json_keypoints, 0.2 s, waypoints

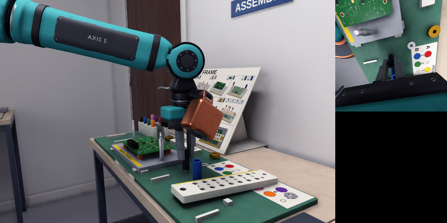R 533 -226 60, 0 0 -100, 100 -7 0, 17. Camera 178 -729 265, 51 84 -16, 85 -52 -3
{"arm": {"points": [532.7, -226.4, 180.1, 514.2, -225.2, 60.1, 550.9, -227.7, 60.1]}}

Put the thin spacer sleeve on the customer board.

{"arm": {"points": [532.3, -217.7, 222.3, 522.0, -217.1, 102.3, 542.4, -218.4, 102.3]}}
